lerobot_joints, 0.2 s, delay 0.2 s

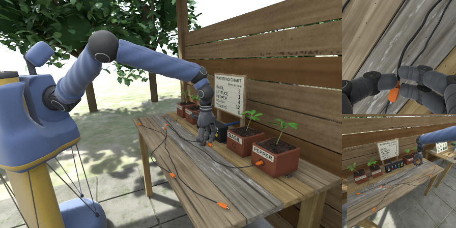R joints 29 123 -64 83 -63 32 76, 220 -1051 88, 0 1 -100, 98 -19 0, 1, tips 0 -14 158, 15 8 159, -15 11 160. Torso joints 546. Base. Camera -627 -1304 524, 85 44 -29, 44 -89 -7
{"j1.pos": 28.9, "j2.pos": 123.1, "j3.pos": -63.8, "j4.pos": 83.3, "j5.pos": -63.1, "j6.pos": 31.7, "j7.pos": 76.5, "grip.pos": 0, "thumb_x.pos": 0.0, "thumb_y.pos": -13.5, "thumb_z.pos": 158.4, "index_x.pos": 15.2, "index_y.pos": 8.1, "index_z.pos": 159.2, "middle_x.pos": -15.2, "middle_y.pos": 11.3, "middle_z.pos": 160.4, "t1.pos": 546.4, "forward.pos": 0.0, "left.pos": 0.0, "turn_left.pos": 0.0}

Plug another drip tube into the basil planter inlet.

{"j1.pos": 22.9, "j2.pos": 122.9, "j3.pos": -61.7, "j4.pos": 80.1, "j5.pos": -60.1, "j6.pos": 35.2, "j7.pos": 59.4, "grip.pos": 0, "thumb_x.pos": 0.0, "thumb_y.pos": -11.3, "thumb_z.pos": 157.3, "index_x.pos": 15.2, "index_y.pos": 7.0, "index_z.pos": 158.3, "middle_x.pos": -15.2, "middle_y.pos": 7.6, "middle_z.pos": 158.7, "t1.pos": 546.9, "forward.pos": 0.0, "left.pos": 0.0, "turn_left.pos": 0.0}
